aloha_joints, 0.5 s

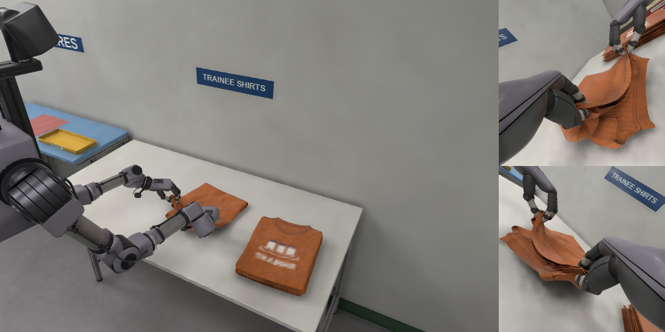R joints 21 -3 69 45 -46 -57, 626 -125 877, 32 25 -92, 72 57 40, 1, tips 16 42 122, 21 58 125, 5 59 125, -11 53 122, -30 54 109. L joints 22 -5 67 42 -45 -57, 632 99 878, 31 -25 -92, -72 57 -40, 1, tips 16 -42 122, 21 -58 125, 5 -59 125, -11 -53 122, -29 -54 110. Torso joints 578. Base. Camera -159 -996 1900, 65 54 -53, 64 -77 2
[0.387, -0.094, 1.169, 0.739, -0.787, -0.998, 0.01, 0.016, -0.042, 0.122, 0.021, -0.058, 0.125, 0.005, -0.059, 0.125, -0.011, -0.053, 0.122, -0.029, -0.054, 0.110, 0.360, -0.045, 1.212, 0.777, -0.806, -0.998, 0.01, 0.016, 0.042, 0.122, 0.021, 0.058, 0.125, 0.005, 0.059, 0.125, -0.011, 0.053, 0.122, -0.030, 0.054, 0.109, 0.578, 0.000, 0.000, 0.000]

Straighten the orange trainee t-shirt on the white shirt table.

[0.388, -0.085, 1.092, 0.832, -0.728, -1.101, 0.00, 0.019, -0.065, 0.111, 0.020, -0.041, 0.118, 0.005, -0.050, 0.121, -0.011, -0.053, 0.122, -0.030, -0.054, 0.110, 0.324, -0.019, 1.181, 0.884, -0.769, -1.101, 0.00, 0.019, 0.066, 0.110, 0.020, 0.042, 0.118, 0.005, 0.050, 0.121, -0.011, 0.052, 0.122, -0.030, 0.055, 0.109, 0.578, 0.000, 0.000, 0.000]
